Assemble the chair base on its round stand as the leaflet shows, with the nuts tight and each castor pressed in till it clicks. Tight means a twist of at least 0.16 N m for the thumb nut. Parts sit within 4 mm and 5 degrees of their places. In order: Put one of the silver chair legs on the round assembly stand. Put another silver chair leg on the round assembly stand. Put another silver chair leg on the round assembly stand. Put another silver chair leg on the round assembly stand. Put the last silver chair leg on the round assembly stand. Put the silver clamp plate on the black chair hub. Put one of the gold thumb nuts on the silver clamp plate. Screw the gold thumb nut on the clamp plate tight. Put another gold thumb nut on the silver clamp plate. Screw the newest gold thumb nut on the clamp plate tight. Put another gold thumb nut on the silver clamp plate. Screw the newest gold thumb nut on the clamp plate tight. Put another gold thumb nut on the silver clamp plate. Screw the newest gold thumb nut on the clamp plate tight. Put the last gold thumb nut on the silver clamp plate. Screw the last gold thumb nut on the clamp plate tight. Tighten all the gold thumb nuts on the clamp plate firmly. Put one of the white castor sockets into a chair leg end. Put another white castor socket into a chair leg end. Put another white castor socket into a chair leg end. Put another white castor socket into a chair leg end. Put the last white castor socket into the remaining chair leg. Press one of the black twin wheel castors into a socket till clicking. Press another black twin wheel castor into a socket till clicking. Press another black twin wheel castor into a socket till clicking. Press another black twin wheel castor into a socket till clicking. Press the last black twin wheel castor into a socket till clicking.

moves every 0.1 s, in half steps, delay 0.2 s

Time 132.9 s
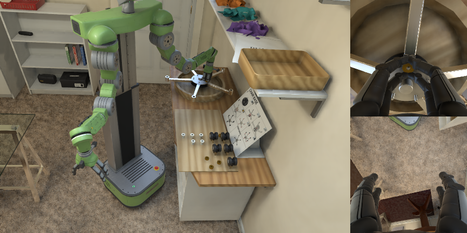C540 R415746430500600500598500480126t518426647i518574647m482574647r482426647e421702504 L587772691500600500446500416000t519503646i518496645m482497645r482503645e530710638

L499498499500608500500t499485491i500523487m500522487r500479488
L499498499500610500500t499484491i500524486m500523486r500478487
L499498499500612500500
L499498499500612500500i500525486
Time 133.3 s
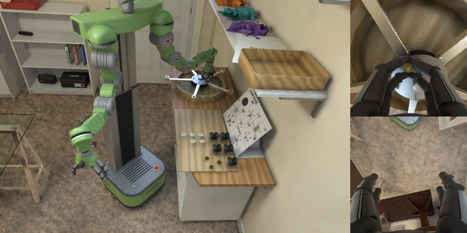C540 R414746430500600500598500480126t518426647i518574647m482574647r482426647e421702504 L586771691500600500403500477000t519502645i518495646m482497645r482503645e530710638

L499498499500612500500
L499498499500612500500
L496498499500612500500
L496500499500612500500i500525485
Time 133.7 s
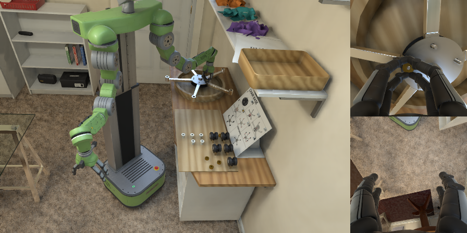C540 R414746430500600500598500480126t518426647i518574647m482574647r482426647e421702504 L587771691500600500425500566000t519501645i518495646m482498645r482504646e530709638

L497500497500612500500r500476486
L496500499500612500500
L496500499500610500500
L497500500500610500500
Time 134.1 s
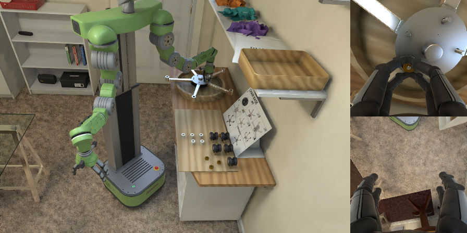C540 R414746430500600500598500480126t518426647i518574647m482574647r482426647e421702504 L587771691500600500489500599000t519501645i518495646m482499644r482506646e530709638

L497500500500612500500
L497500500500612500500
Re500498500 L497500500500612500500e499504499
L497500500500612500500
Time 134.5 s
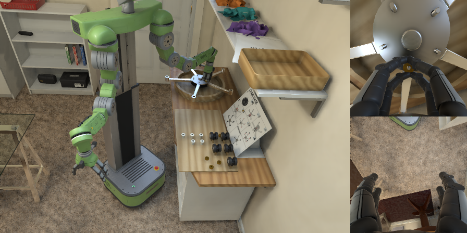C540 R414746430500600500598500480126t518426647i518574647m482574647r482426647e421702504 L587771691500600500574500567000t519501645i518494646m482499644r482506647e530707638

L497500500500612500500m500520488
L497500500500612500500
L499500499500612500500
L499500499500612500500r500473484
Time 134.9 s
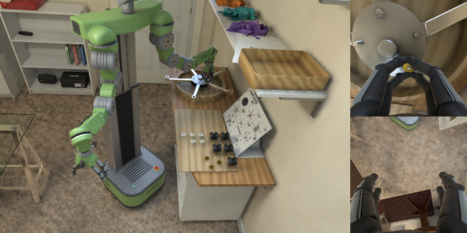C540 R414746430500600500598500480126t518426647i518574647m482574647r482426647e421702504 L586771691500600500600500500000t519501645i518494647m482500644r482507647e530707638

L499500499499612499500
L499500499499612499500
L499500499500612500500
L499502499500604500500
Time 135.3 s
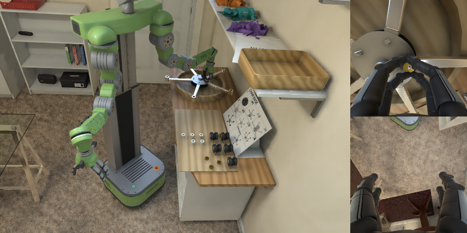C540 R414746430500600500598500480126t518426647i518574647m482574647r482426647e421702504 L586771691500600500567500425000t519500645i518492647m482500644r482509647e530706638

L499502496500566500500
Li500530483
hold
hold
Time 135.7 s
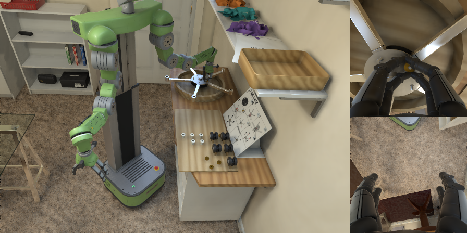C540 R414746430500600500598500480126t518426647i518574647m482574647r482426647e421702504 L586771691500600501523501403000t520499644i518490648m482501644r482507647e530705638

L499500493t499491494i500527485m500516490r500476486
Lt499502498i500514492m500502497r500490493
L499496493t499515502i500497498m500486502r500506499
L499490496t499519503i500491499m500481503r500512500
L499468499
L500454492t499508501i500491501m500490502
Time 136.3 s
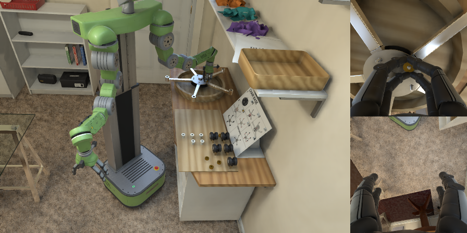C540 R414746430500600500598500480126t518426647i518574647m482574647r482426647e421702504 L587771690500600500522500403006t519511646i518489646m482490645r482511645e530705638

L515464453i500496500
L530482412
L537492391
L537496385
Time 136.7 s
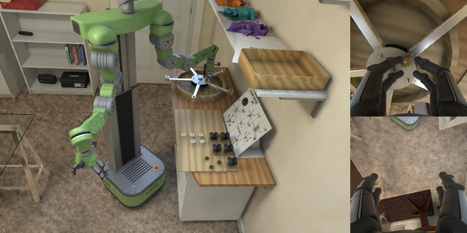C540 R414746430500600500598500480126t518426647i518574647m482574647r482426647e421702504 L589764683500600500523500403022t518519647i518481646m482481647r482518646e530705632

L535500384497502500500
L533500384
L527500384
L521500381
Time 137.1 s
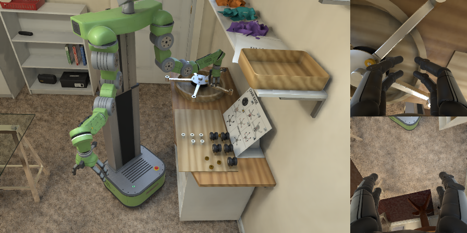C540 R415746429500600500598500480126t518426647i518574647m482574647r482426647e421702504 L597763658500600500522500402023t518519647i518481646m482481647r482519646e530709621

L518498381
L514498380
L508500380
L504500381
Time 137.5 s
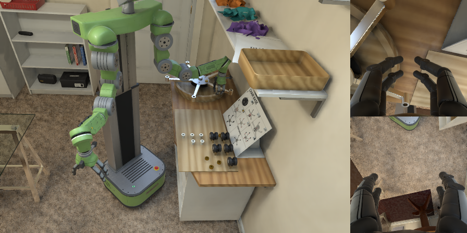C540 R414746429500600500598500480126t518426647i518574647m482574647r482426647e421702504 L603763629500600500522500402023t518519647i518481646m482481647r482519646e529711610

L501498381
L499498381
L494500380
L490500381
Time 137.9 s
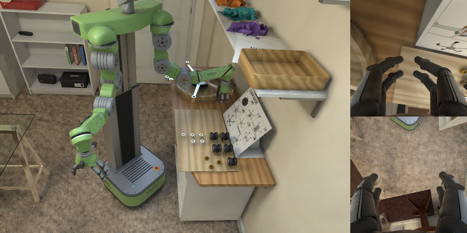C540 R414746429500600500598500480126t518426647i518574647m482574647r482426647e421702504 L604763605500600500522500402023t518519647i518481646m482481647r482519646e528712601

L484500381
L482498381
L479498381
L475498383
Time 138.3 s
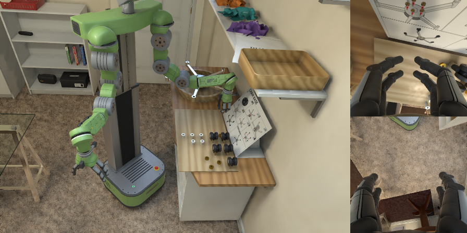C540 R414746429500600500598500480126t518426647i518574647m482574647r482426647e421702504 L601764579500600500522500402023t518519647i518481646m482481647r482519646e527713592

L470498384500502500500
L466498386
L460498386
L458500389497500500500
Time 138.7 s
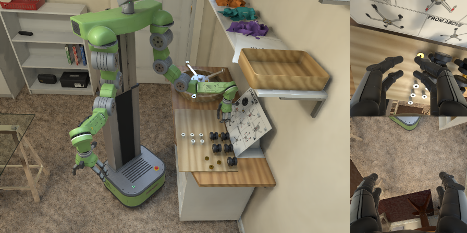C540 R414746429500600500598500480126t518426647i518574647m482574647r482426647e421702504 L595764549500600501521501402023t518519647i518481646m482481647r482519646e527712583

L455500389
L452498392
L446498395
L442498396
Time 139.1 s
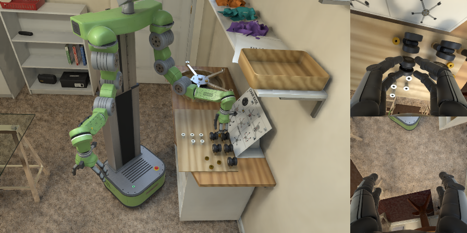C540 R414746429500600500598500480126t518426647i518574647m482574647r482426647e421702504 L587764527500600501521501402023t518519647i518481646m482481647r482519646e526711572

L442504402
L448512410
L458534431
L473552456
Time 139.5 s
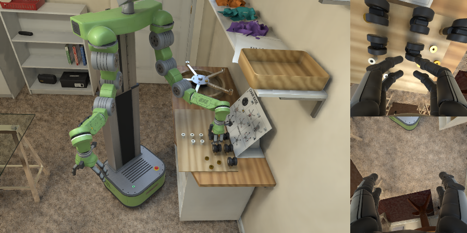C540 R414746429500600500598500480126t518426647i518574647m482574647r482426647e421702504 L574765505500600501521501402023t518519647i518481646m482481647r482519646e524708561

L487556482
L499548499
L501530504
L503510506
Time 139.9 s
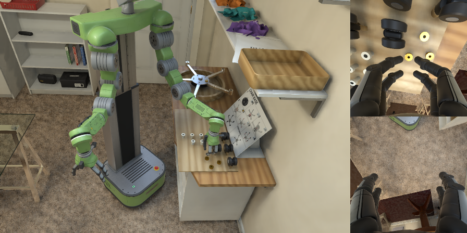C540 R414746429500600500598500480126t518426647i518574647m482574647r482426647e421702504 L569775496500600501521501402023t518519647i518481646m482481647r482519646e523709557

hold
L499500504
hold
hold
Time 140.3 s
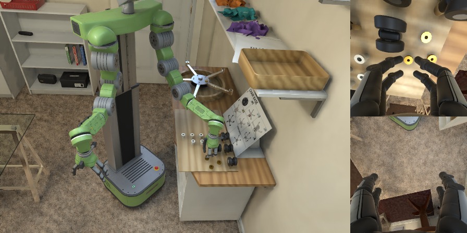C540 R414746429500600500598500480126t518426647i518574647m482574647r482426647e421702504 L569778496500600500521500402023t518519647i518481646m482481647r482519646e523709557

hold
hold
hold
L503498506
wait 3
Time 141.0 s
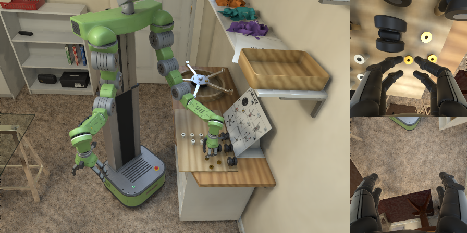C540 R414746429500600500598500480126t518426647i518574647m482574647r482426647e421702504 L570778496500600500521500402023t518519647i518481646m482481647r482519646e523709558

L497512503500514500500
L497526503500526500500
L497536503500520500500
L499540501497510500500
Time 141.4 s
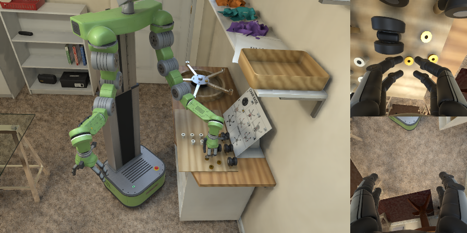C540 R414746429500600500598500480126t518426647i518574647m482574647r482426647e421702504 L569781496500600501512501401023t518519647i518481646m482481647r482519646e523709557

L500536503
L499526504
L500512503
hold
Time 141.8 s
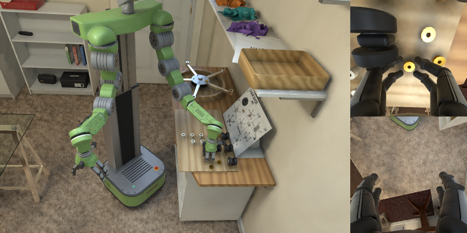C540 R414746429500600500598500480126t518426647i518574647m482574647r482426647e421702504 L569789496500600500507500400023t518519647i518481646m482481647r482519646e524710557

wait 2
Lt500497500i500502500m500503500r500498500
Lt500495500i500504500m500505500r500495500
hold
Lt500495500i500504500m500505500r500495500
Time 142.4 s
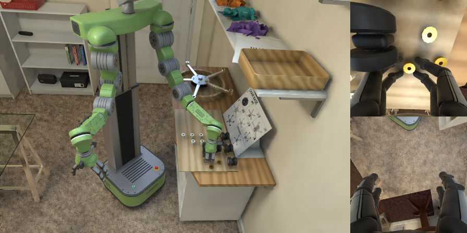C540 R414746429500600500598500480126t518426647i518574647m482574647r482426647e421702504 L569789496500600500507500400019t518517647i518482646m482482647r482517647e524710557

Lt500495500i500504500m500505500r500495500
Lt500495500i500504500m500505500r500495500
Lt500495500i500504500m500505500r500495500
Lt500495500i500504500m500505500r500495500
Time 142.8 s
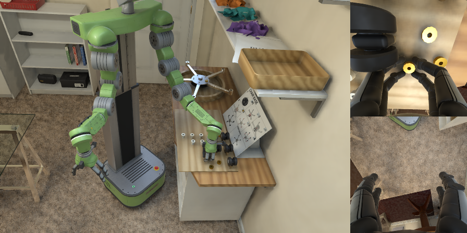C540 R414746429500600500598500480126t518426647i518574647m482574647r482426647e421702504 L569789496500600499507499400009t518511647i518486646m482487647r482512647e524710557

Lt500495500i500504500m500505500r500495500
Li500504500m500505500r500495500
Li500504500
Li500505500
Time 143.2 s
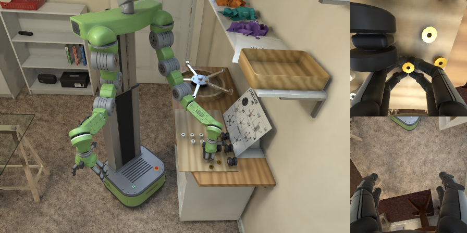C540 R414746429500600500598500480126t518426647i518574647m482574647r482426647e421702504 L569789496500600499507499400000t518506647i518490646m482492647r482507647e524710557

Lt500498499i500502499m500504498r500496498
Lt500494497i500507497m500509496r500491496
hold
hold
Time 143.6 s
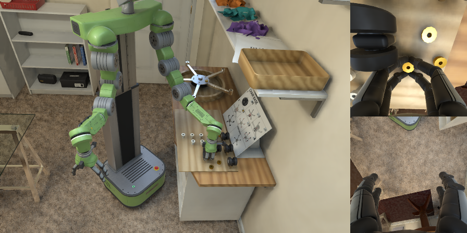C540 R414746429500600500598500480126t518426647i518574647m482574647r482426647e421702504 L569789496500600499507499400000t518505647i518492647m482493647r482506647e524710557

L500496503
L500476503
L500446503
L500414503
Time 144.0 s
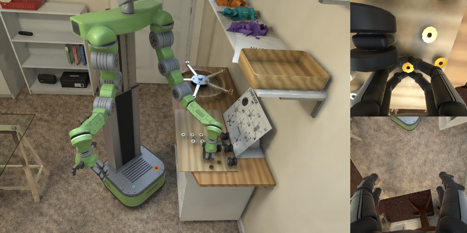C540 R414746429500600500598500480126t518426647i518574647m482574647r482426647e421702504 L569787496500600499507499400000t518505646i518492647m482493647r482506647e523710557

L503392508501496501500
L516400535501474501500
L535424567501450501500
L548458594501432501500
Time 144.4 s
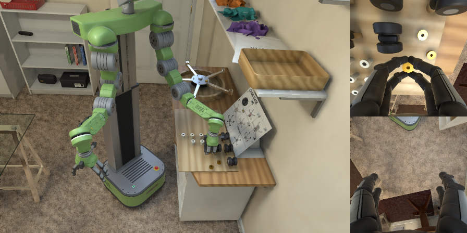C540 R414746429500600500598500480126t518426647i518574647m482574647r482426647e421702504 L570769498500600499511499401000t518505646i518492647m482493647r482506647e523709560

L555484607501420501500
L556498614501414501500
L555500615501412501500
L549500618503410503500
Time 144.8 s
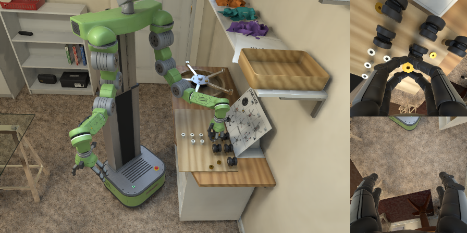C540 R414746429500600500598500480126t518426647i518574647m482574647r482426647e421702504 L580762518500600499560499420000t518505646i518492647m482493647r482506647e524712572

L542498620501410501500
L537498620503408500500
L533498621503406500500
L527498624501406501500
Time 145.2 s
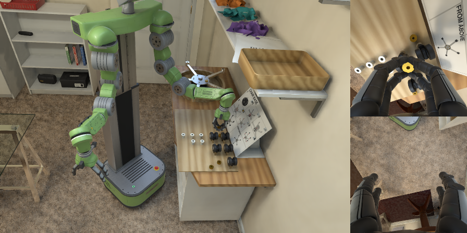C540 R414746429500600500598500480126t518426647i518574647m482574647r482426647e421702504 L591762543500600499597500474000t518505646i518492647m482493647r482506647e525716583

L521498624501406501500
L518498621501406501500
L511500620501406501500
L506500620503406500500
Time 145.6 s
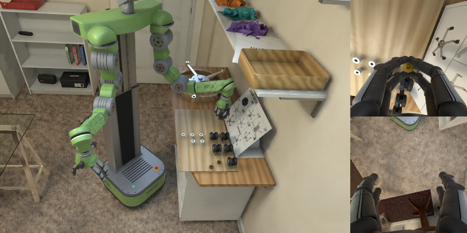C540 R414746429500600500598500480126t518426647i518574647m482574647r482426647e421702504 L596761569500600499590501544000t518505646i518492647m482493647r482506647e524718592

L501498619503406500500
L497498617501406501500
L491498615501406501500
L487498613501406501500
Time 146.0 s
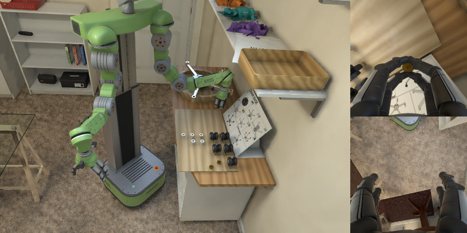C540 R414746429500600500598500480126t518426647i518574647m482574647r482426647e421702504 L597761595500600499539501592000t519503646i518494646m482496646r482503646e523720600

L483498612501408501500
L480498612501408501500
L476496611501406501500
L472498609501408501500
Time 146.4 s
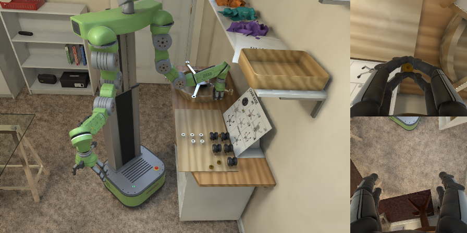C540 R414746429500600500598500480126t518426647i518574647m482574647r482426647e421702504 L594761620500600499470501595000t519503646i518494646m482496646r482503646e522721608

L466498609503408500500
L462496608503408500500
L457498607501406501500
L453498605501406501500
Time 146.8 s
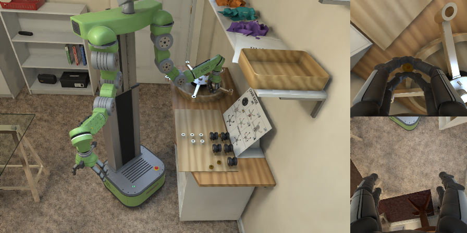C540 R414746429500600500598500480126t518426647i518574647m482574647r482426647e421702504 L587761647500600499411500545000t519503646i518494646m482497646r482503646e521722616

L449498604501408501500
L445496605503408500500
L440496604503406500500
L433498600501406501500
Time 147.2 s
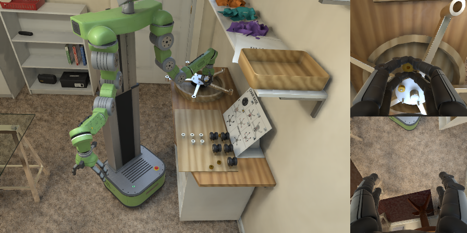C540 R414746429500600500598500480126t518426647i518574647m482574647r482426647e421702504 L578761667500600499401500484000t519503646i518494646m482496646r482503646e519721624

L428498597500408500500
L428500594501412501500
L433504586501418501500
L451514561503440500500
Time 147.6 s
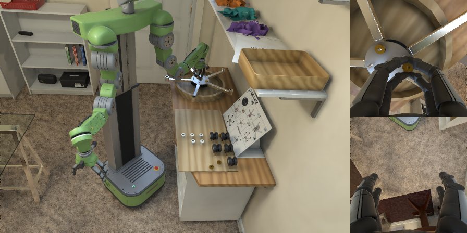C540 R414746430500600500598500480126t518426647i518574647m482574647r482426647e421702504 L561761691500600499442499419000t519503646i518494646m482496646r482503646e516720634

L474522536503464500500
L489516514501484501500
L494506503
hold
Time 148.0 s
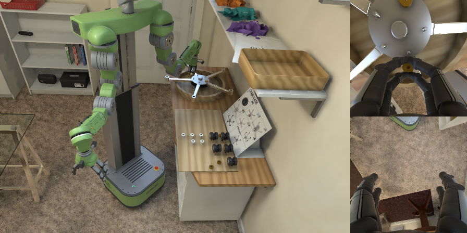C540 R414746430500600500598500480126t518426647i518574647m482574647r482426647e421702504 L554764701500600499470499405000t519503646i518494646m482497646r482503646e514719638

L499500499
hold
hold
hold
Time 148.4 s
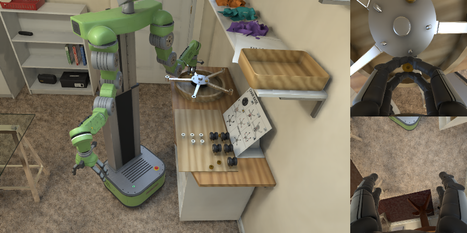C540 R414746430500600500598500480126t518426647i518574647m482574647r482426647e421702504 L554765701499600500470500405000t519503646i518494646m482496646r482503646e514719638

L500498500
hold
L500498497
L499498496
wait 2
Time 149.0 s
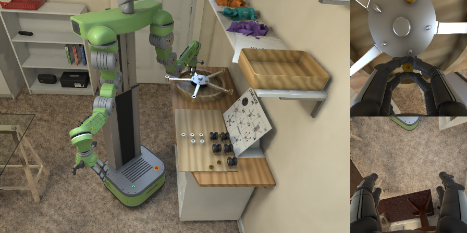C540 R414746430500600500598500480126t518426647i518574647m482574647r482426647e421702504 L554765701499600500470500405000t519503646i518494646m482497646r482503646e514719638

hold
L506502497501486499500
L514504491500472497500
L520504488499464499500
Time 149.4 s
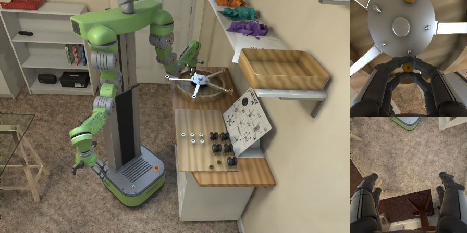C540 R414746430500600500598500480126t518426647i518574647m482574647r482426647e421702504 L555765700500600500477500403000t519503646i518494646m482497646r482503646e514719637

L521504490500462500500
L517508491501468499500
L511514494501478499500
L504516496500488500500
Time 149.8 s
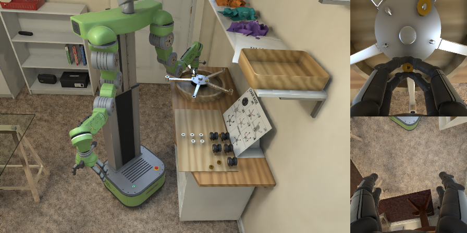C540 R414746430500600500598500480126t518426647i518574647m482574647r482426647e421702504 L559766698501600500500500400000t519503646i518494646m482497646r482503646e515720637

L500516497
L500510500
hold
L499500499
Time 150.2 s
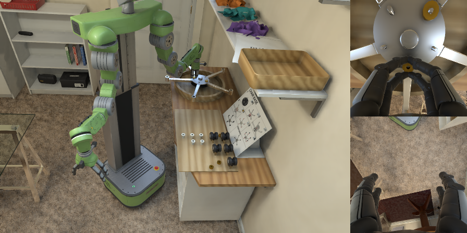C540 R414746430500600500598500480126t518426647i518574647m482574647r482426647e421702504 L560770698500600500505500400000t519503645i518494646m482497646r482503646e515720636

hold
hold
hold
hold
